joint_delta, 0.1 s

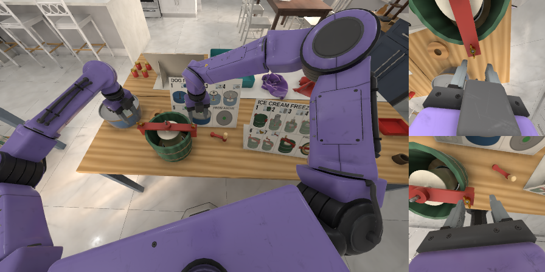R joints 130 17 41 93 113 70 29, 520 -104 257, 0 1 -100, -2 -100 -1, 56. L joints 84 34 103 77 -55 -121 -50, 593 189 268, 0 1 -100, -73 68 0, 44. Torso joints 817. Base. Head -16 58. Camera 116 -19 739, 52 -15 -84, -28 -96 0

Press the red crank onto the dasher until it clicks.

R477558474482469505298503 L520537514460536459449500 B500500500
